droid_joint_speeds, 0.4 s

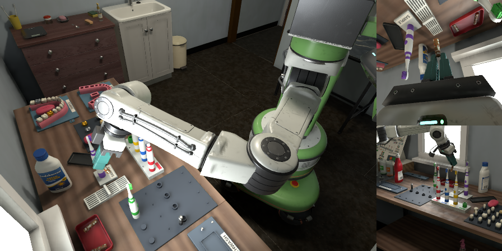R joints -7 91 80 90 -68 -78 -46, 817 -387 184, 43 -31 -85, 61 79 2, 10. Torso joints 209. Camera 1027 38 711, -61 -39 -68, -55 84 1

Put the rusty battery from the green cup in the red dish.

[-0.10, -0.21, 0.04, -0.58, -0.20, 0.21, 0.88, 1.00, 0.002]
